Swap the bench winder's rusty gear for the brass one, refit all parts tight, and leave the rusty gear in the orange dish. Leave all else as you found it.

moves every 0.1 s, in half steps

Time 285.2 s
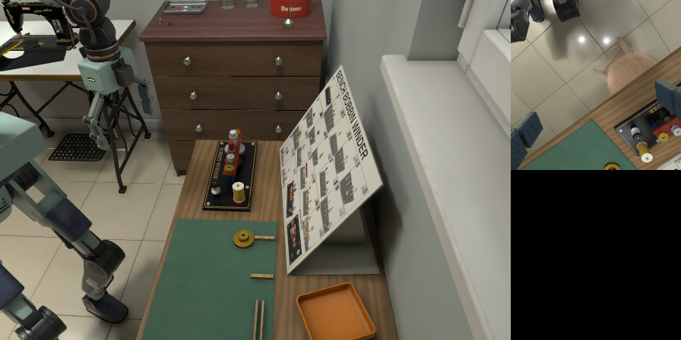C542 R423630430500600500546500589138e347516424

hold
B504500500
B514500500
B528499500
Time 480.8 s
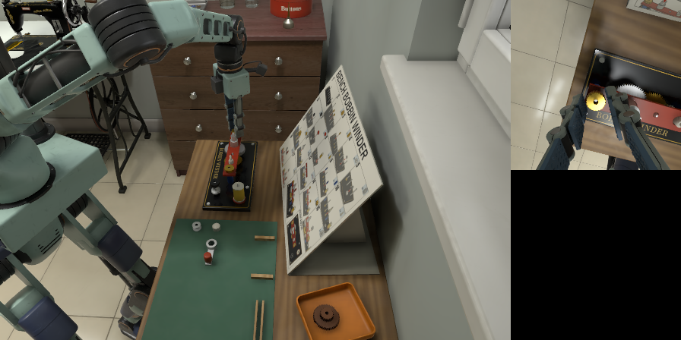C542 R480661473500600500547500412028e449560396

R500500500500522500500e500500500
R500500500500556500500
R498502499500590500500
R498502499500608500500
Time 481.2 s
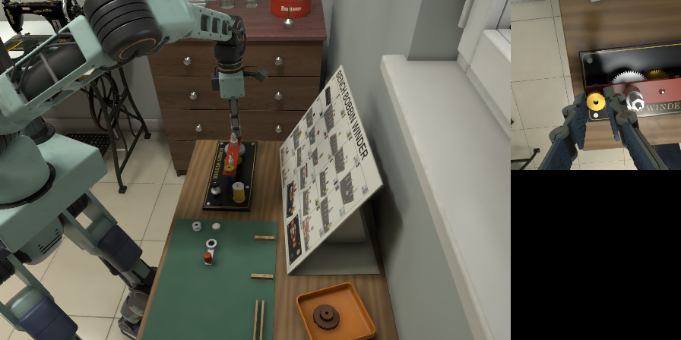C542 R480661473500600500498500400023e448557398

R500500500500612500490
R499500502500610500500e485478521
R499502502500610500500
R499502502500610500500
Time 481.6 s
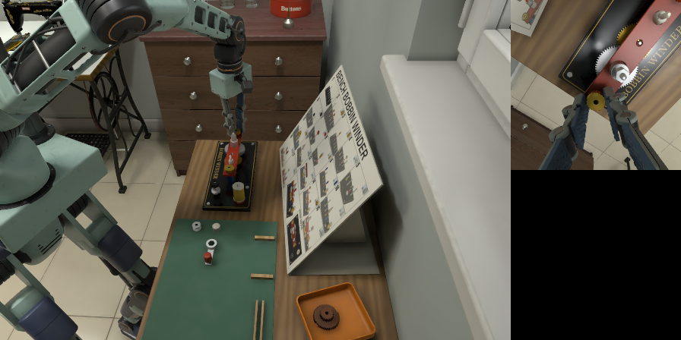C542 R480661472500600500424500435023e444552402

R499502502500610500500
R499502502500610500500
R499502502500610500500
R499502502500610500500
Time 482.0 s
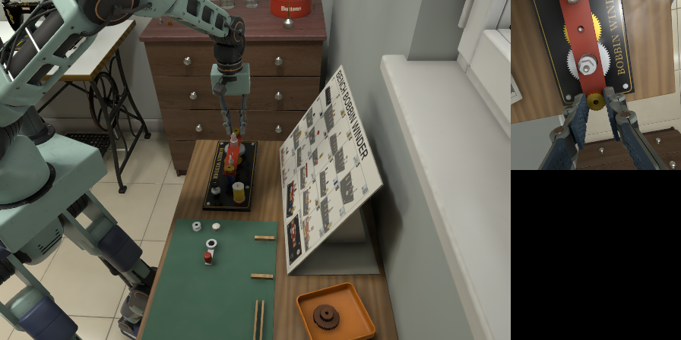C542 R480661472500600500401500512023e439547408

R499502502500610500500
R499502502500610500500e485486524
R499502502500610500500
R500502500500610500500
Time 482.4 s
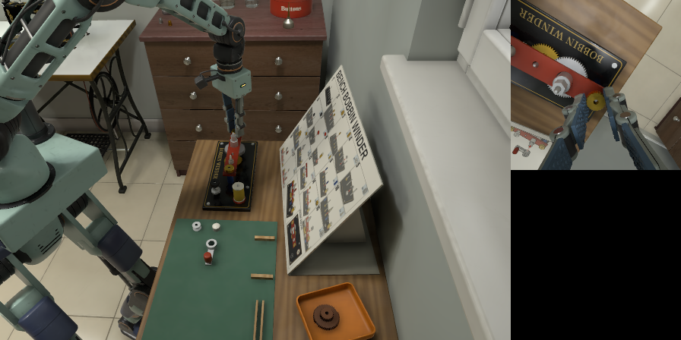C542 R480661472500600500442500581023e435543414

R500502500499610502500
R500502500500610500500
R500502500500610500500
R500502500500610500500
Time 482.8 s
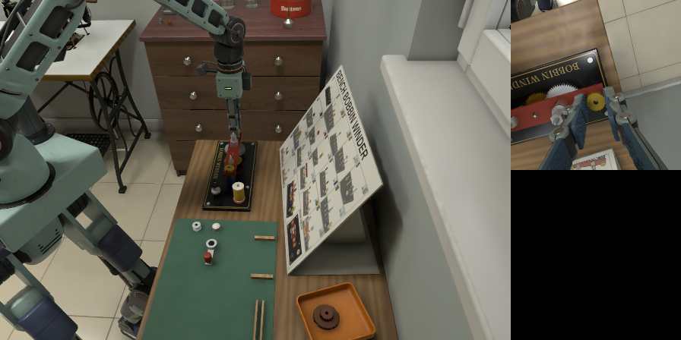C542 R480661473499600500521500598023e431540420

R500502500500612500500
R500502500498610499500
R500502500498610499500
R500502500500610500500
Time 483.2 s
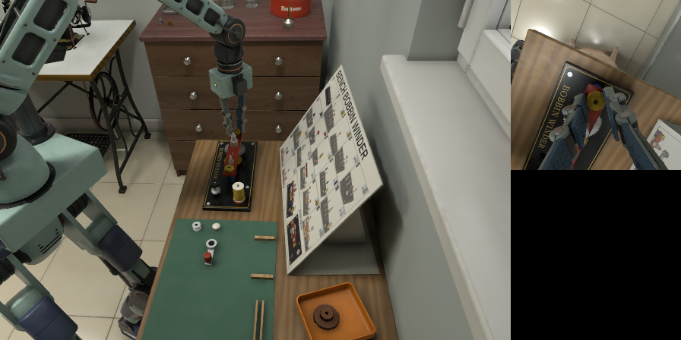C542 R480661473500600501587500550023e426539427

R501502498500608500500e485498521
R501502498500592500500
R500502500497574501510
R500502500497542501505
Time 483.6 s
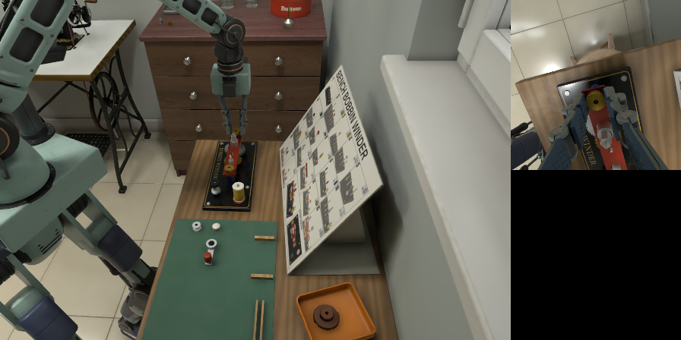C542 R480662473499600500599501489028e423539432

R500502500500514500500
R501498498
hold
hold
R500500500500500500500
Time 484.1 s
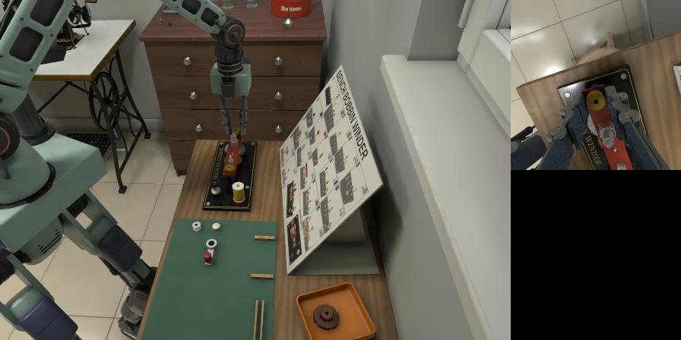C542 R480661472500600501599500486028e423538432

hold
hold
R500500500500454500500
R500500500500408500500
R500500500500394500500
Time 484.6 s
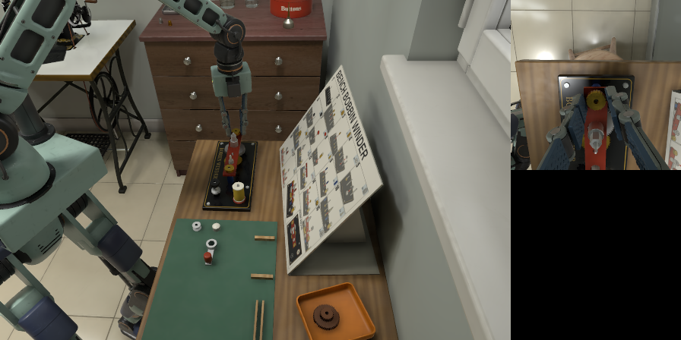C542 R480661472500600500596500530028e424539430

R500500500500392500500
R500500500500392500500
R500500500500392500500
R500500500500390500500
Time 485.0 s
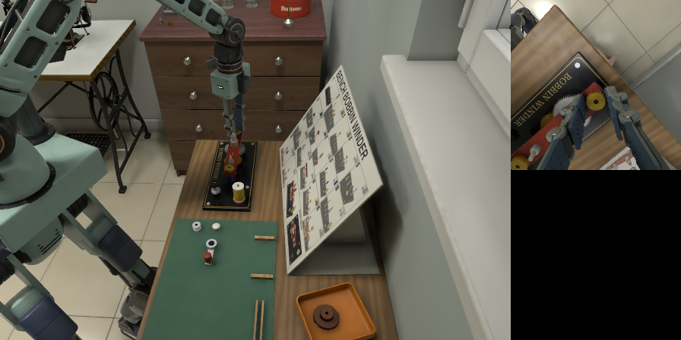C542 R480661473500600500543500590028e428539424

R500500500499392502500e524512467
R500500500499392502500
R500500500502392501500
R500500500502392501500
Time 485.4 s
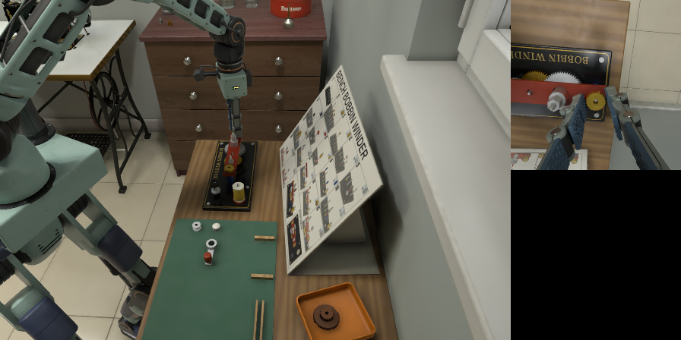C542 R480661473500600500464500593028e433542417

R500502500500392500500
R502500501500392500500
R500500500500392500500
R500500500500392500500
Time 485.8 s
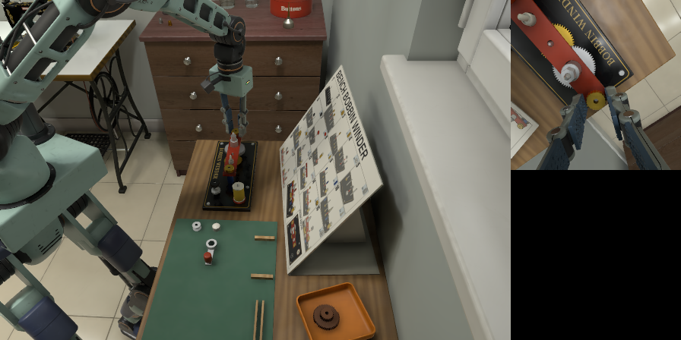C542 R480661473500600500407500537028e437545412

R498500499500392500500
R500500500500392500500e524522467
R500500500500392500500
R500502500500392500500
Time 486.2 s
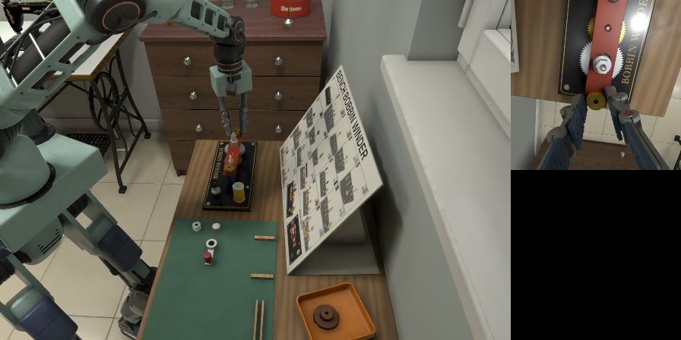C542 R480661473500600500410500457028e442549405

R500500500500392500500
R500500500500392500500
R500500500500394500500
R499500502500392500500
